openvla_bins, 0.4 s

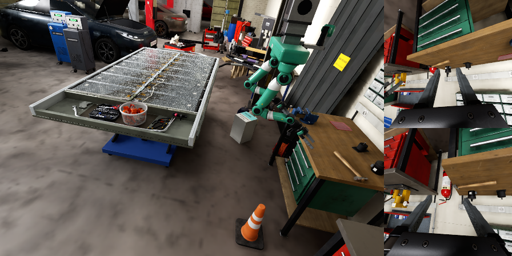R 880 118 1435, 65 76 0, 52 -45 73, 80. L 885 -109 1781, 62 78 -4, 57 -41 71, 40. Base. Camera 1064, 9 -82 -56

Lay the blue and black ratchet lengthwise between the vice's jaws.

128 128 128 128 128 128 255 128 128 128 128 128 128 127 101 120 128
